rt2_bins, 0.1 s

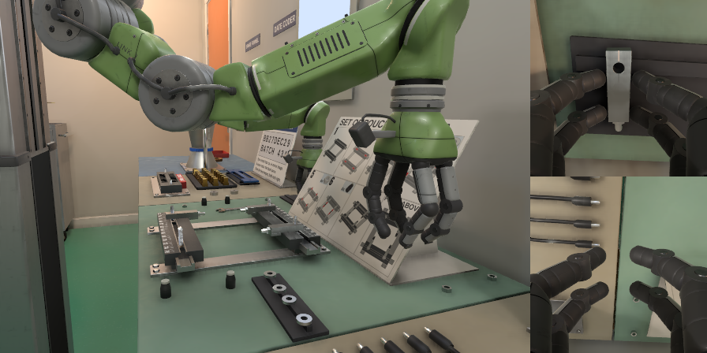R 427 -414 128, 0 0 -100, -9 100 0, 20, tips 18 -18 146, 18 18 146, -18 18 147, -18 -18 147. L 585 162 25, 0 0 -100, -3 100 0, 22, tips 18 19 146, 18 -19 146, -18 -19 146, -18 18 146. Base. Camera 114 -759 273, 33 93 -18, 94 -33 1

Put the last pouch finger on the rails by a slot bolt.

0 128 128 128 128 128 128 215 128 128 128 128 128 128 128 128 128 128 128 128 128 126 128 128 128 128 207 128 133 130 128 122 131 128 121 131 128 135 131 128 128 128
